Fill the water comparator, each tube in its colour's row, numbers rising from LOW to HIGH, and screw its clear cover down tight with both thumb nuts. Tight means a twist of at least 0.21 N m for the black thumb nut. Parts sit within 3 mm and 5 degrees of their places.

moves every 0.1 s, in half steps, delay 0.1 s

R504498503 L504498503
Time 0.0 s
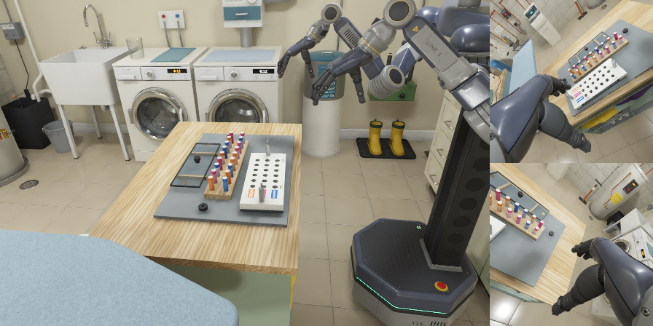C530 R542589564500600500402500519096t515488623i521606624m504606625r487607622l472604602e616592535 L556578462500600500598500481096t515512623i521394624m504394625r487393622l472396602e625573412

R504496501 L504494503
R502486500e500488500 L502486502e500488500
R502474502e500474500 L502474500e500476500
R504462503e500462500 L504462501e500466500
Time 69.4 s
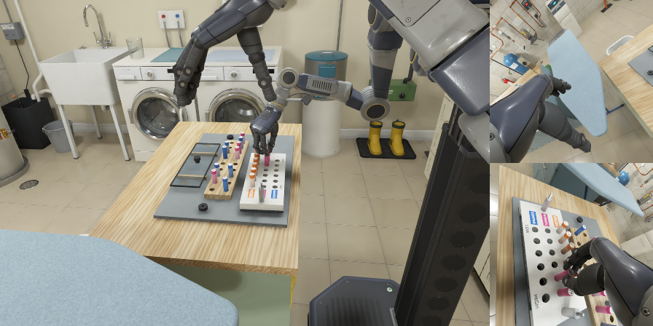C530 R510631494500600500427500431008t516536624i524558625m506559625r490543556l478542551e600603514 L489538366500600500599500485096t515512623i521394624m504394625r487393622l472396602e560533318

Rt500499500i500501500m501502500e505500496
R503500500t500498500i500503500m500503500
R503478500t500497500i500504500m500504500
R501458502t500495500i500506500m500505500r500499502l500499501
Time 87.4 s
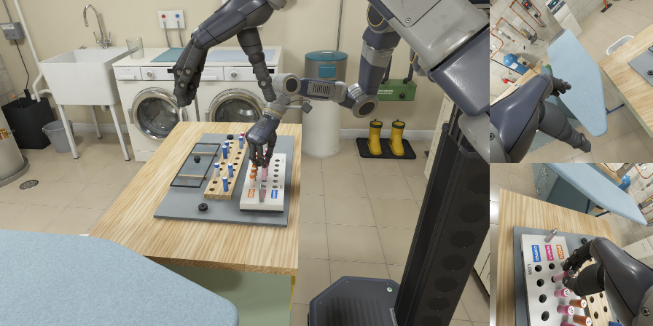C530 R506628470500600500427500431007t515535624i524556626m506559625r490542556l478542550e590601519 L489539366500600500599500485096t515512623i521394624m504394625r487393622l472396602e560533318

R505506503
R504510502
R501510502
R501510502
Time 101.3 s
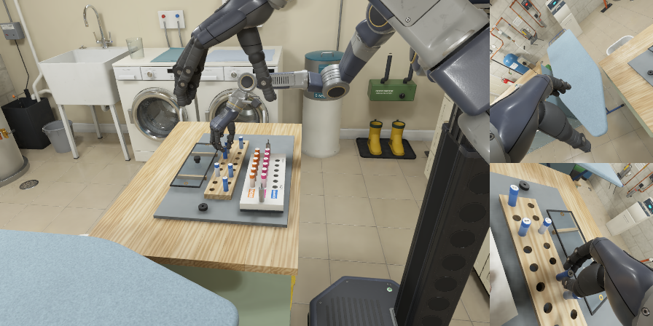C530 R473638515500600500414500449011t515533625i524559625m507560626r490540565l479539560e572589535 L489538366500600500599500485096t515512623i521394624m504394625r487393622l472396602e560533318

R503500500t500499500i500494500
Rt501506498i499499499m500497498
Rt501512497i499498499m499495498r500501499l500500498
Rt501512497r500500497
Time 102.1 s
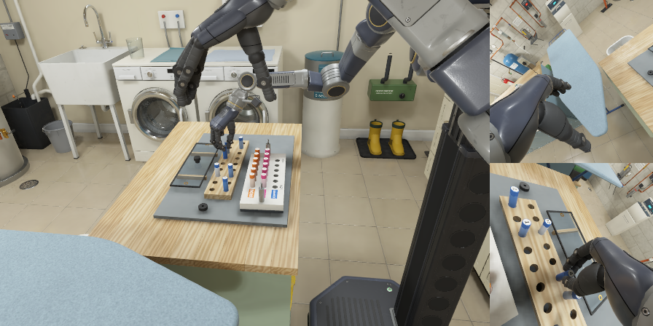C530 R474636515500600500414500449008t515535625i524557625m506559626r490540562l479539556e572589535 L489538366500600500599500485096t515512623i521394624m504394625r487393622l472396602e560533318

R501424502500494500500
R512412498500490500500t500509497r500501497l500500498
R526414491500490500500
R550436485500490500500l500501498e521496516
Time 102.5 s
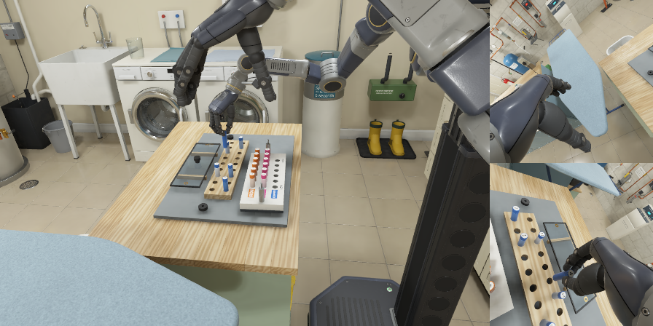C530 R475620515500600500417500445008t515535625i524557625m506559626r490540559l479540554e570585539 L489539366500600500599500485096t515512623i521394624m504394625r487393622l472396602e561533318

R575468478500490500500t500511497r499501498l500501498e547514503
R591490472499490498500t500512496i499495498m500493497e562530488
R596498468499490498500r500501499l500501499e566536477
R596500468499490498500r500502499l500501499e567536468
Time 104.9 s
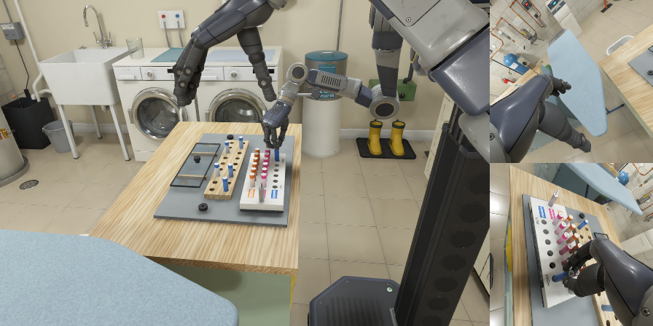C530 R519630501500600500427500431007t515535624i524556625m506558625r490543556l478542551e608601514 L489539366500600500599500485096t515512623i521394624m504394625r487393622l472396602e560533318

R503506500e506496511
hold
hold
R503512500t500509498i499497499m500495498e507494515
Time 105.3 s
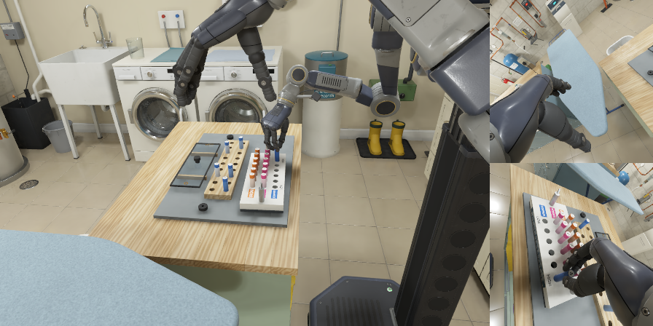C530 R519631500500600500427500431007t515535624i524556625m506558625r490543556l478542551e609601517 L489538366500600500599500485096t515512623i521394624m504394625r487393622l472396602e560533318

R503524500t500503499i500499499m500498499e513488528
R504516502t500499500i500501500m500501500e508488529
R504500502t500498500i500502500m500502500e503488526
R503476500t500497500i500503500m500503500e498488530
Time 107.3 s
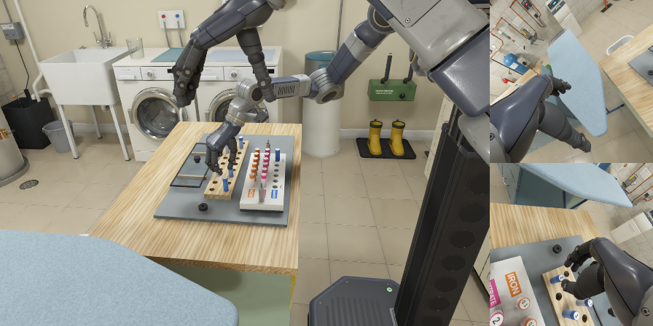C530 R476630464501600500414501449021t514529624i524565625m506565626r490540566l479539560e560589524 L489539366500600500599500485096t515512623i521394624m504394625r487393622l472396602e561533318

R503538503e511508494
R503520503e503504497
hold
hold
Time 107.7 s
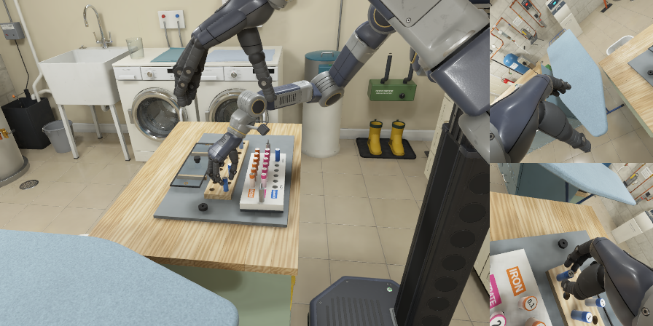C530 R476638464500600500414500449021t514529624i524565625m506565626r490540566l479539560e562591523 L489539366500600500599500485096t515512623i521394624m504394625r487393622l472396602e561533318

hold
R501498502500502500500
hold
Rt501505500i500495500m501495500
hold
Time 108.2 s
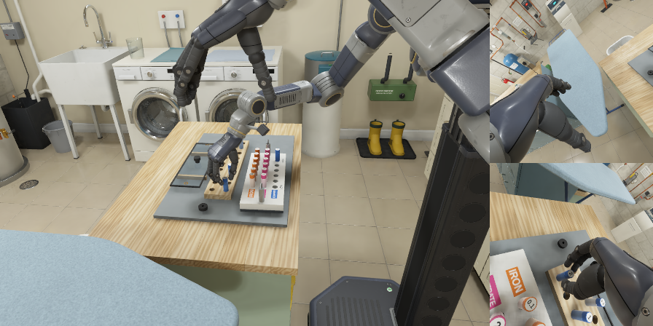C530 R476638464500600500414500449021t514529624i524565625m506565626r490540566l479539560e562592523 L489538366500600500599500485096t515512623i521394624m504394625r487393622l472396602e560533318

Rt500505500i500495500m500494500
Rt500505500i500495500m500494500
Rt500499500i500495500m500499500
Ri500495500m500500499
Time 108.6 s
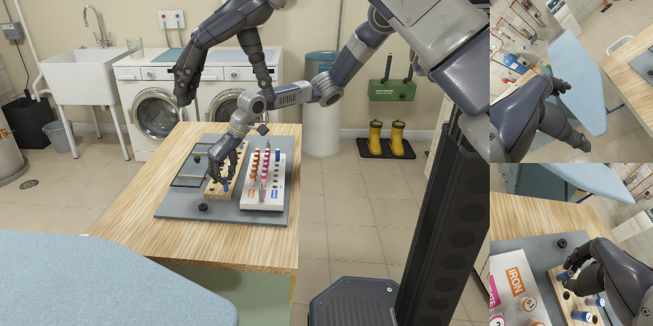C530 R476638464500600500414500449011t515533625i524559625m506559626r490540566l479539560e562591523 L489539366500600500599500485096t515512623i521394624m504394625r487393622l472396602e560533318

Rt500500499i499494500
Rt500507498i499499499m500496498
Rt501512497i499498498m500494498r500500498l500500498
Rt501509498i499500499m500496499r500500497
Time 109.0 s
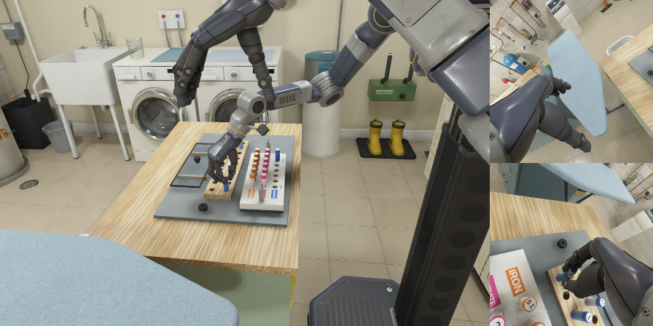C530 R476638464500600500414500449010t515532624i524555626m507559625r490540566l479539560e562591523 L489539366500600500599500485096t515512623i521394624m504394625r487393622l472396602e560533318

R504490502t501508498i499498499m499496499r500500497l501500497
R504470502t501509498i499496499m499494498r500500497
R503446503500498500500r500500497l501501498
R505422503500494500500r500500497l500500498
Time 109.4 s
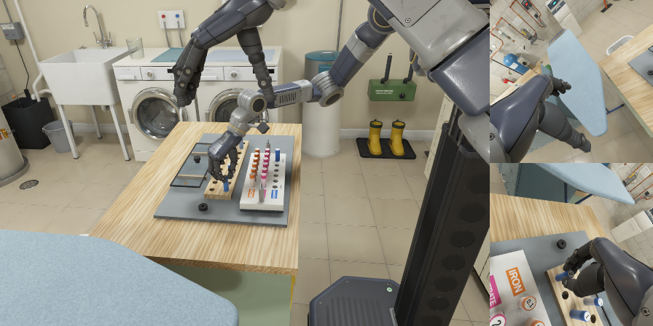C530 R476635464500600500414500449008t515534624i524556625m506558625r490540562l479540557e562591523 L489539366500600500599500485096t515512623i521394624m504394625r487393622l472396602e560533318

R515412509500490500500r500500497l500500498
R531414522500490500500t500510497l500500498e497480531
R549430535500490500500t500511497i499496498m500494497r500501498l500501498
R569452547500490500500t500512496i499495498m500493497r500501498l500501498
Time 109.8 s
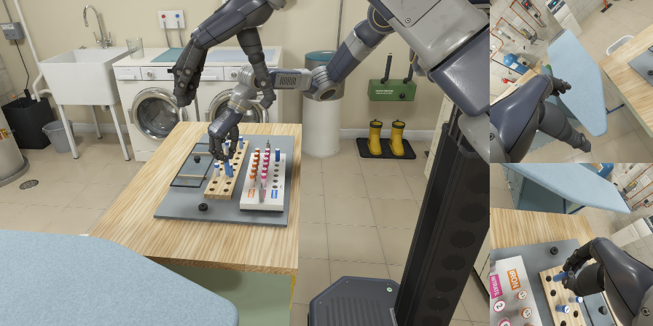C530 R479617466500600500417500444008t515534625i524556626m506558626r490540559l479540554e560587528 L489539366500600500599500485096t515512623i521394624m504394625r487393622l472396602e561533318

R580472554499490498500l500501498
R584488555499490498500r499501499
R585500557500490497500l500501499e587524509
R585506557500490497500e592522499
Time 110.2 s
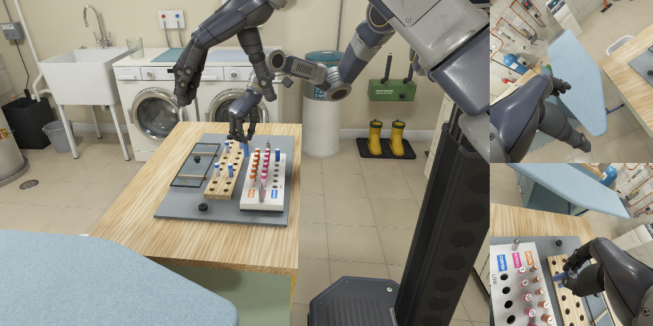C530 R495610477499600500421499439007t515534624i524556625m506558626r490541557l478541552e574591532 L490538366500600500599500485096t515512623i521394624m504394625r487393622l472396602e561533318

R581518555502490499500r500502499e596526481
R575534550502488499500e595526464
R561548540e584522455
R541560526499496498500e567516456
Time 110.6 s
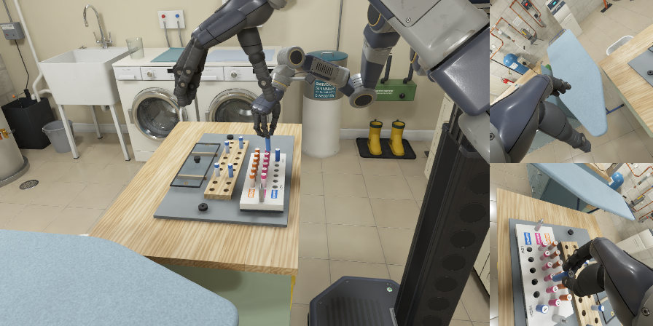C530 R512614489499600500426500433007t515534624i524556625m506558626r490543556l478542551e596597528 L489538366500600500599500485096t515512623i521394624m504394625r487393622l472396602e560533318

R523564512e546510468
R509552505e525500490
R504534502t499510497i499496499e512494508
Rt499508498i499497499m500494497e503494510
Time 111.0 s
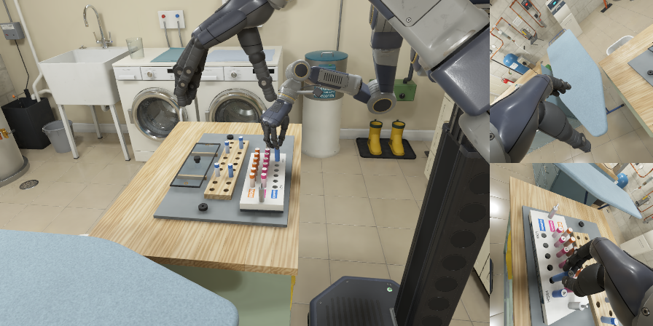C530 R518626493500600500427500431007t515534624i524556625m506558626r490543556l478542551e607599522 L489538366500600500599500485096t515512623i521394624m504394625r487393622l472396602e560533318

hold
R503498500
hold
R501500502
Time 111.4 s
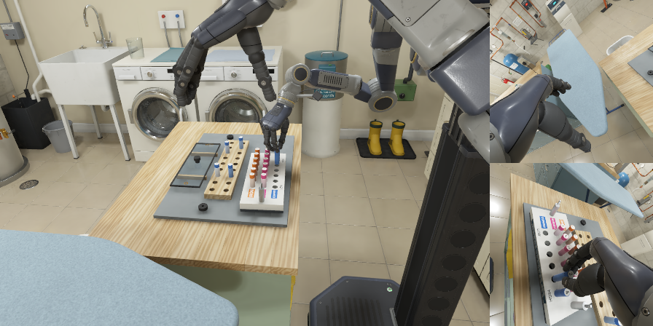C530 R518628493500600500427500431008t515533625i523555625m507558625r490543556l478542551e608599523 L489538366500600500599500485096t515512623i521394624m504394625r487393622l472396602e560533318

R498504501
R498508501
R501510502e500496510
R503510500e502492519
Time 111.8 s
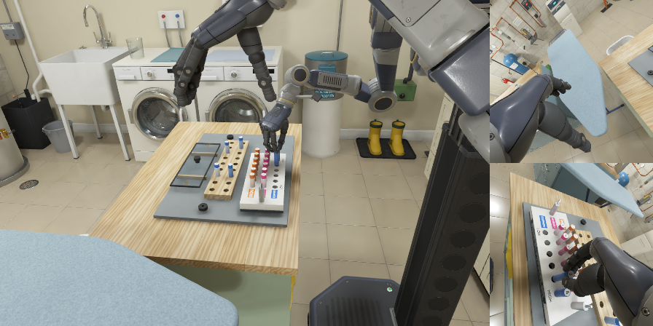C530 R517629493500600500427500431008t515533625i523555625m507558625r490543556l478542551e608599523 L489539366500600500599500485096t515512623i521394624m504394625r487393622l472396602e560533318

R504510499e504490520
R503508500e501492514
R503504500
hold
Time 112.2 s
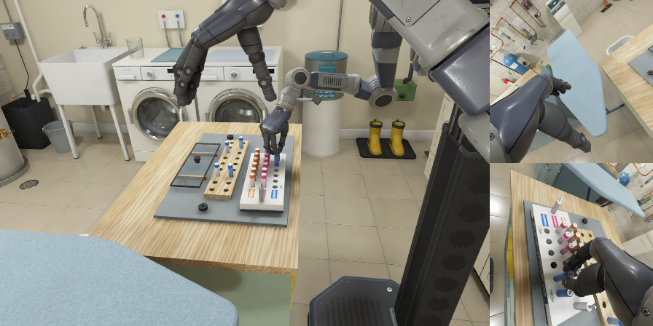C530 R518631493500600500427500431008t515533625i523555625m507558625r490543556l478542551e608597527 L489538366500600500599500485096t515512623i521394624m504394625r487393622l472396602e560533318

hold
R503512500t499507498i500499499m499495498e500492516
R503522500t500503499i500499500m500498499e502484527
R503516500t500499500i500501500m500501500e501488520
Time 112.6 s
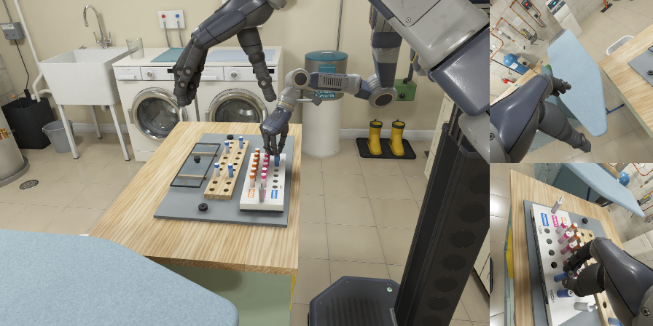C530 R518633492500600500427500431008t515533625i524556625m507558625r490543556l478542551e609596528 L489539366500600500599500485096t515512623i521394624m504394625r487393622l472396602e560533318

R503502500t500498500i500502500m500502500
R503480500t500497500i500503500m500503500
R500456500t500496500i500504500m500504500
R493434498500504500500i500507500m500505500r500500503l500500502
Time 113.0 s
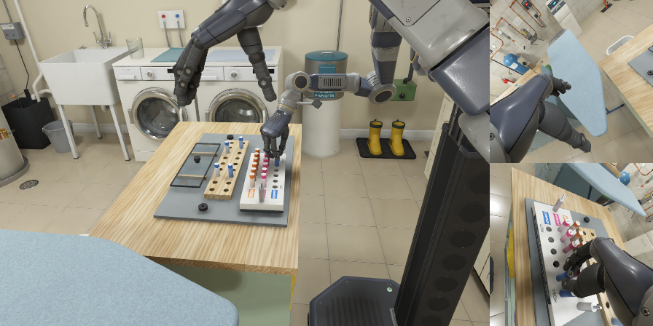C530 R518633492500600500427500431013t515531625i524558625m507560625r490543556l478542551e609594531 L489539366500600500599500485096t515512623i521394624m504394625r487393622l472396602e560533318

R482422497500510500500r500500504l501498505
R451446491500512500500r500496505l501497504e431510497
R422480484500512500500t500501500r500498505l501498504
R408498479500512500500r500500503l500500503
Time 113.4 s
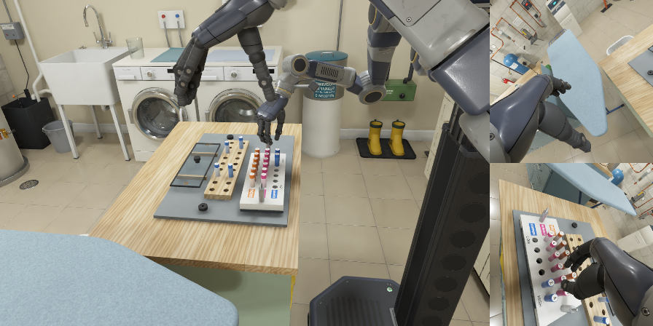C530 R512619491500600500423500436022t515528625i524564625m507565625r490542560l479540555e599595532 L490538366500600500599500485096t515512623i521394624m504394625r487393622l472396602e560533318

R404500480501512502500r500501503l500500503
R404500480501512502500r500500502
R410504481500512503500
R429532486500512503500r500499501l500500501e445484493
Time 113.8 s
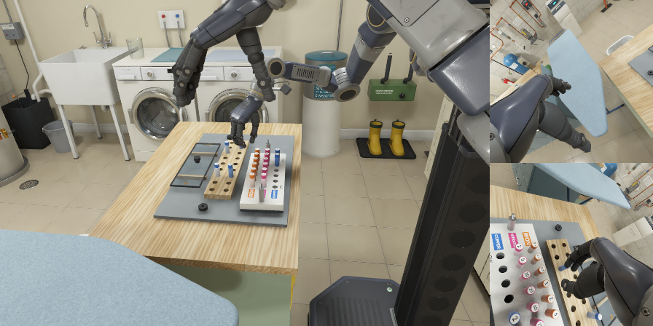C530 R491619487501600500418501443021t515529625i524565625m507565625r490541564l478539559e577591535 L489539366500600500599500485096t515512623i521394624m504394625r487393622l472396602e560533318

R454560491500512503500r500499501e476500486
R479572496
R496568501
R503552503
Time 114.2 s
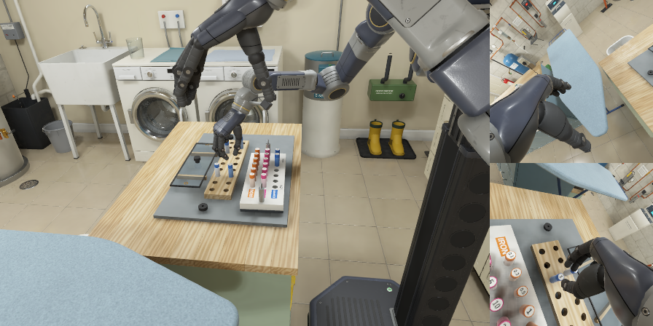C530 R480629484501600500414501449021t515529625i524565625m507565625r490540566l478539560e570590532 L489539366500600500599500485096t515512623i521394624m504394625r487393622l472396602e561533318

R503536503
R501518502
hold
R503500500
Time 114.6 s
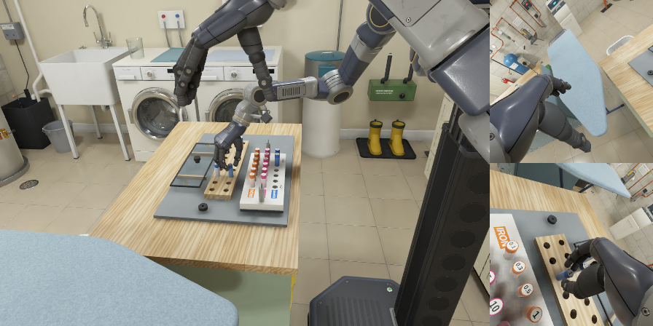C530 R480638484500600500414500449021t515529625i524565625m507565625r490540566l478539560e572592530 L489538366500600500599500485096t515512623i521394624m504394625r487393622l472396602e560533318

hold
Rt500506500i500496500m500495500
hold
Rt500506500i500495500m500495500
Rt500506500i500495500m500494500
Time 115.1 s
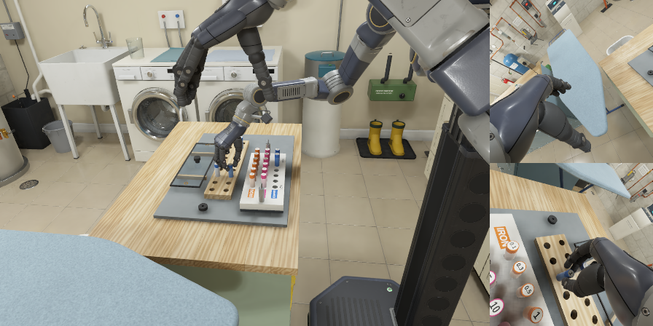C530 R480638484500600500414500449014t515533625i524562625m507562626r490540566l478539560e572593530 L489538366500600500599500485096t515512623i521394624m504394625r487393622l472396602e560533318

Rt500501499i500495500m500499499
Ri500495500
Rt500507498i500499500m499496499
Rt501512497i499499499m499494499r500500499l501500499
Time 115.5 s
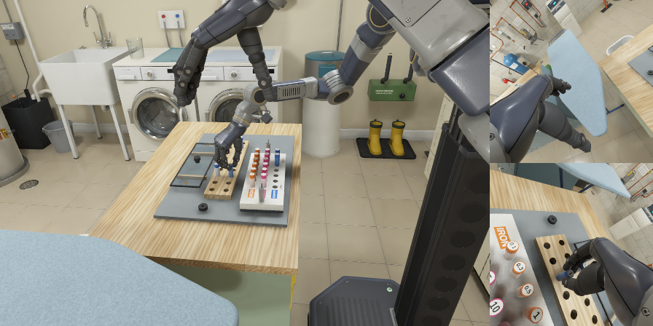C530 R480638484500600500414500449010t515533625i524557626m507560625r490540566l478539560e572593530 L489539366500600500599500485096t515512623i521394624m504394625r487393622l472396602e560533318

R503496503t501513497i499498498m500494498r500500497l501500497
R503480503i499496498
R501460502m500493497r500500497l501500497
R503434500500496500500r500500497
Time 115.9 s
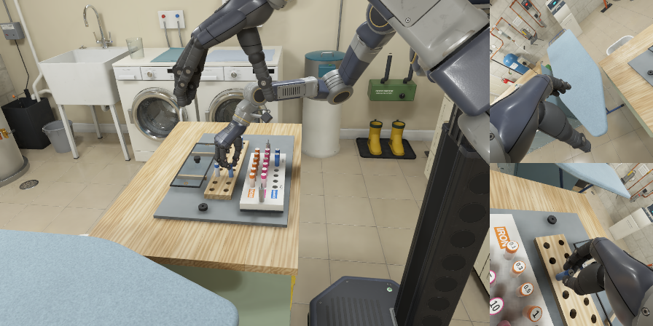C530 R480636484500600500414500449008t515536625i524558625m507560626r490540563l479539557e572592530 L489539366500600500599500485096t515512623i521394624m504394625r487393622l472396602e560533318

R506416501499490498500l500500498e475470526
R518412500500488500500r500500497l500500498e483472530
R540422501500488500500t501512496i499495498m499492497l500500498e500482526
R567452502499488498500t501513496r500501497l500501498
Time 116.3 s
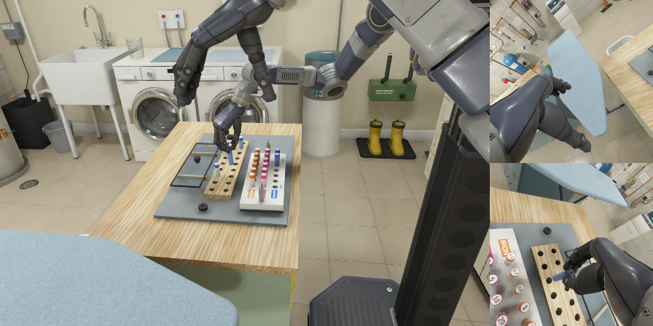C530 R481620484500600500417500444008t515536625i524558625m507560626r490540560l479539555e569588535 L489539366500600500599500485096t515512623i521394624m504394625r487393622l472396602e561533318

R588480503499488498500i499494498l500501498
R599496504500488500500
R601502503500488500500r500501499l500501499e585530484
R598512503500488497500l500501499e589528476
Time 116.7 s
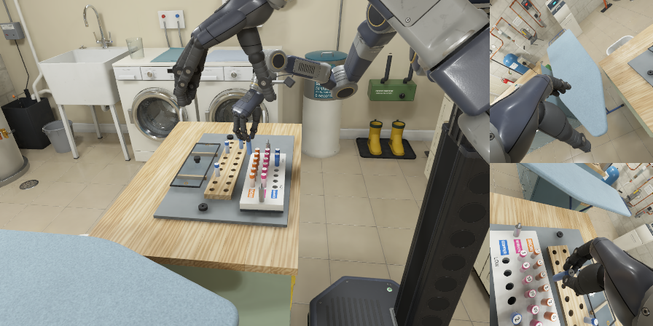C530 R498613485499600500422499437007t515536625i524557625m506560626r490541557l479540552e581592535 L489538366500600500599500485096t515512623i521394624m504394625r487393622l472396602e561533318

R588526503500490497500e590524465
R558546502500492500500r499501499l500501499e575518465
R528562500e552512475
R510558500e530504486
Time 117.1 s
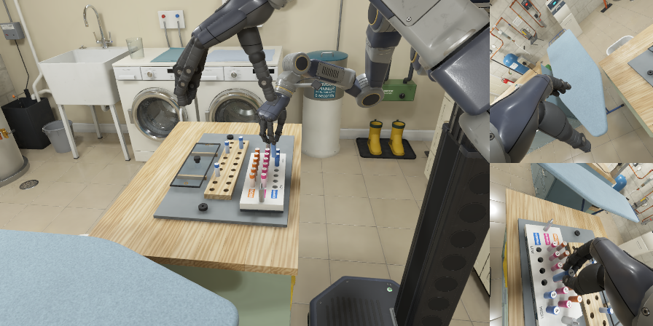C530 R516619485499600500427499431007t515536625i524557625m506560626r490542556l478542551e600597529 L490538366500600500599500485096t515512623i521394624m504394625r487393622l472396602e560533318

R503542500
R503522500
hold
hold
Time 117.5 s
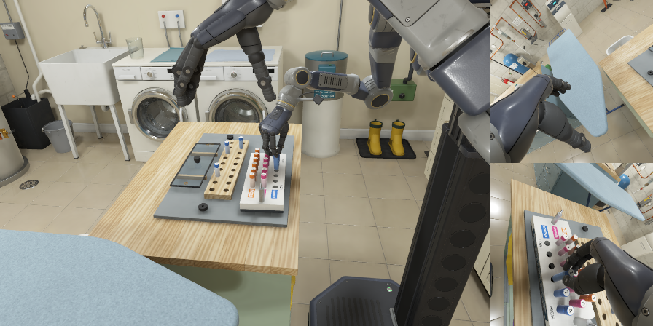C530 R517628485500600500428500431007t515536625i524557625m506560626r490542556l478542551e605597527 L489539366500600500599500485096t515512623i521394624m504394625r487393622l472396602e560533318

hold
R501502502
R500506503
R500508503
